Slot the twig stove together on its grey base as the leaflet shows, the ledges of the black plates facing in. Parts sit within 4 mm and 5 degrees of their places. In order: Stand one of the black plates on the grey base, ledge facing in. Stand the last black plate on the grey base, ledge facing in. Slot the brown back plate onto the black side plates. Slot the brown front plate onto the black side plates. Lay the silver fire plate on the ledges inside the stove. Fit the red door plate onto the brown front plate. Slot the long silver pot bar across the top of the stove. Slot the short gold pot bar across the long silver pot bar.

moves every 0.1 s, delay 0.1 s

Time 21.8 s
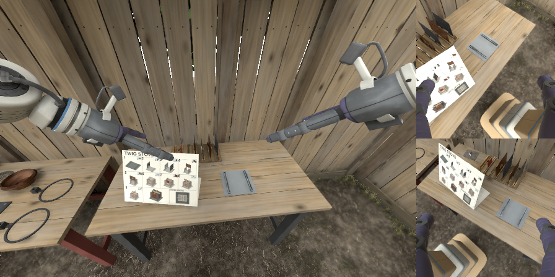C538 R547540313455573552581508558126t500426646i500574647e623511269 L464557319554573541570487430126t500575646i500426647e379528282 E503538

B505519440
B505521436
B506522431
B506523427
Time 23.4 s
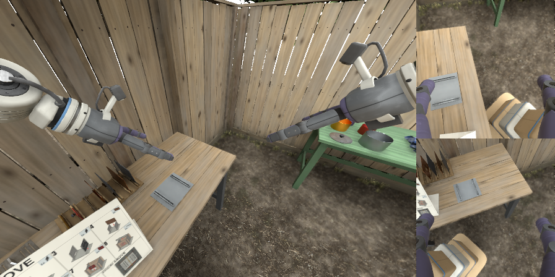C538 R547540313455573552581508558126t500426646i500574647e623511271 L464557319554573541570487430126t500575646i500426647e379528281 E503538

B506523428
B506521432
B505520437
B505519443
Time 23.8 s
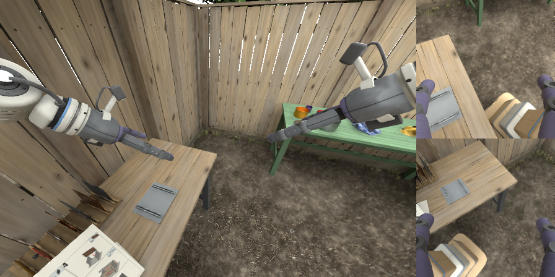C538 R547540313456573552581508558126t500426646i500574647e624511270 L464557319554573541570487430126t500575646i500426647e380528282 E503538

B504517448
B503514455
B503512461
B502511468
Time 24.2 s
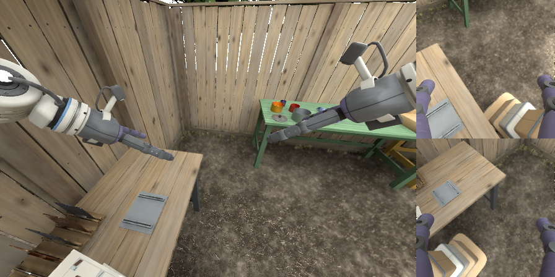C538 R547540313456573552581508558126t500426646i500574647e624511269 L464557319554573541570487430126t500575646i500426647e380528283 E503538

B502508476
B501506482
B501504489
hold
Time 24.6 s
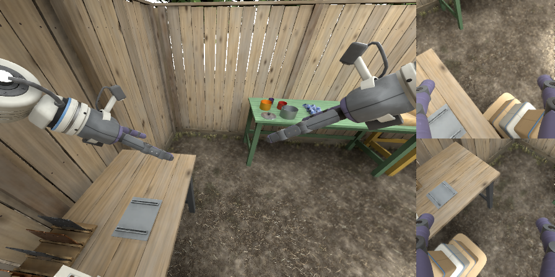C538 R547540313456573552581508558126t500426646i500574647e624511267 L464557319554573541570487430126t500575646i500426647e380528284 E503538

hold
hold
hold
E512503
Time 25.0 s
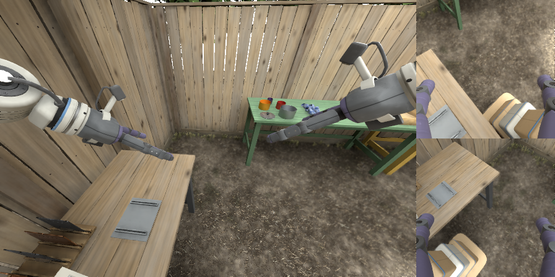C538 R547540313456573552581508558126t500426646i500574647e623511267 L464557319554573541570487430126t500575646i500426647e380528285 E503538

E538509
E571517
E597523
E605525
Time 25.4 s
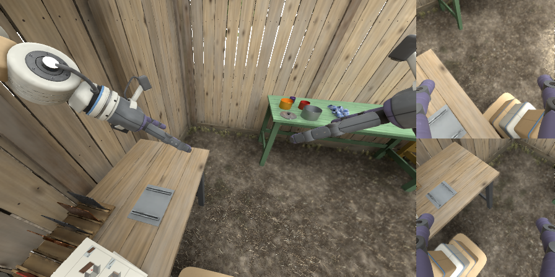C540 R557540307463573557588508548126t500426646i500574647e627511251 L476557323559573534560487421126t500575646i500426647e388527300 E510540

E593522
E563515
hold
hold
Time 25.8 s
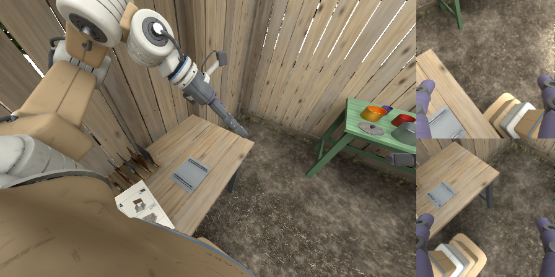C546 R584537278489573567599508507126t500426646i500574647e625509198 L516554326568573506523487403126t500575646i500426647e427525341 E534546

hold
hold
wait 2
L495496505500497501500t500497500i500504500
L491494513500494502500t500488500i500512500
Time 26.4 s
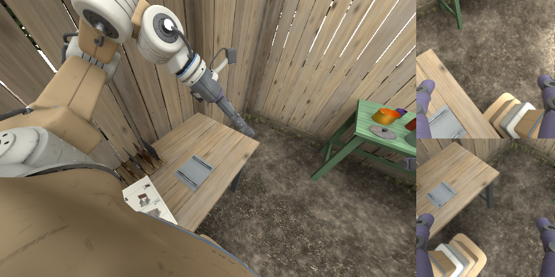C546 R585537276491573568600508505126t500426646i500574647e625508195 L519554325568573505520487403126t500575646i500426647e430525343 E536546

L485498522501490504500t500488500i500512500
L480505530501487505500t500490500i500511500
L477510536500485506500t500493500i500511500
L475513539500483506500t500495500i500511500
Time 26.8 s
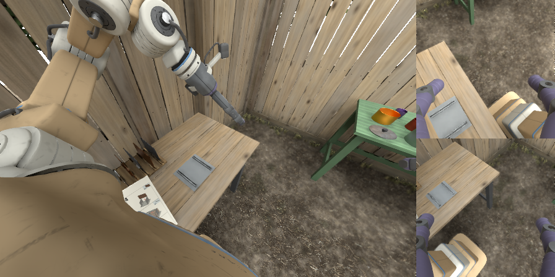C546 R585537276491573568600508505126t500426646i500574647e624508195 L513555335563576514534489406106t500562646i500439647e425521341 E536546

L475515538500483506500t500495500i500511500
L474517537499483506500t500494500i500511500e487493493
L473520534499482505500t500493500i500511500e488494493
L472522531499481504500t500492500i500511500e488496494
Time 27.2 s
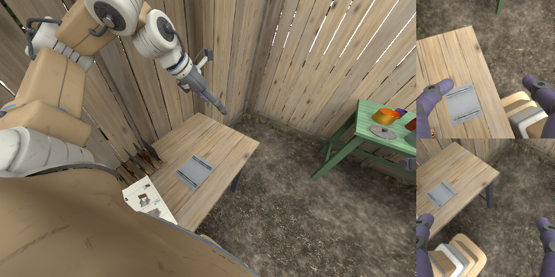C546 R585537276491573568600508505126t500426646i500574647e625509195 L504561350552581525554492416088t500555646i500451647e418519338 E536546

L471524526499482503500t500492500i500512500e488498494
L469526523499482502500t500492500i500512500e486500493
L469528519500482501500t500492500i500512500e488503494
L468530517500481501500t500492500i500513500e488505495
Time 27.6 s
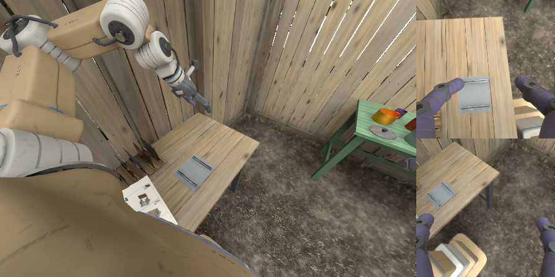C546 R585537276491573568600508505126t500426646i500574647e625509195 L490573365538585537576493436061t500544646i500466647e411518335 E536546

L468531513500481500500t500489500i500506500e488510496
L467533510501481499500t500488500i500506500e487515496
L467534507502482499500t500487500e487518496
L467534505502482499500t500497499i500505499e486519495
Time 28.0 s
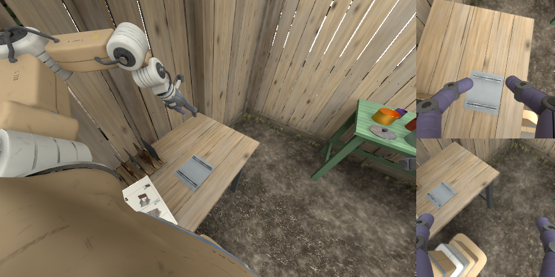C546 R585537276491573568600508505126t500426646i500574647e625508195 L476587372527585546591492459038t500532647i500477647e405523332 E536546

L467534504502482498500t500490497i500516495
L467533503503482498500t500496499i500504499
L465534501503482499500t500490498i500509497
L465531500503482499500t500500501i500492502
